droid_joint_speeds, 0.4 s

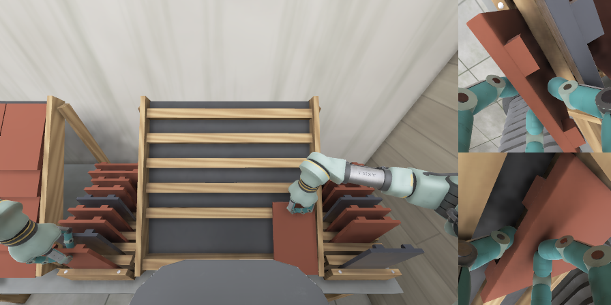R joints 73 52 -93 115 -136 95 37, 430 -251 959, 3 0 -100, -100 0 -3, 16, tips 0 -27 150, 8 8 143, -1 10 144. L joints 101 98 -124 116 -126 82 -4, 270 521 962, 0 0 -100, 100 0 0, 30, tips 0 23 147, 20 -11 147, -20 -11 146. Torso joints 499. Base. Head 0 42. Camera 106 2 1541, 74 0 -67, 0 -100 0

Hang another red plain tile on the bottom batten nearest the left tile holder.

[-0.01, 0.00, 0.00, -0.01, 0.00, -0.01, 0.00, 0.84, 0.000, -0.002, 0.002, 0.004, 0.002, 0.005, -0.003, 0.007, 0.004, 0.00, 0.00, 0.00, 0.00, 0.00, 0.00, 0.00, 0.81, 0.000, -0.005, 0.000, -0.006, 0.002, 0.001, 0.005, 0.003, 0.000, 0.000, 0.000, 0.000, 0.000, 0.00, 0.00]
